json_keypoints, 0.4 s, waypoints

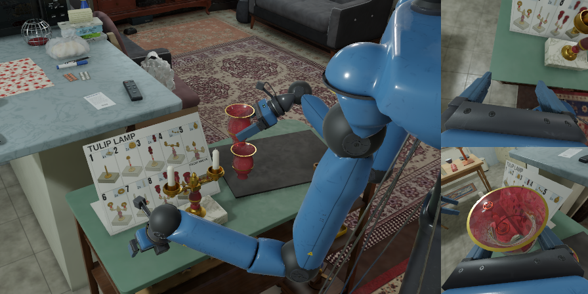R 532 -124 1016, 65 53 -54, 63 -78 0, 81. L 533 327 879, 51 -27 -82, -45 -89 2, 94. Base. Camera -124 999 1783, 46 -71 -54, -84 -55 0
{"right": {"points": [453.5, -187.8, 1080.9, 500.1, -84.7, 1016.4, 563.9, -163.2, 1016.3]}, "left": {"points": [471.8, 359.2, 977.4, 507.2, 275.7, 880.3, 558.5, 377.5, 878.4]}, "base": [0.0, 0.0, 0.000]}

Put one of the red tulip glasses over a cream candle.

{"right": {"points": [502.6, -66.0, 1136.9, 544.5, 38.2, 1072.9, 609.9, -32.1, 1073.1]}, "left": {"points": [471.7, 359.3, 977.4, 507.0, 275.8, 880.3, 558.4, 377.6, 878.4]}}
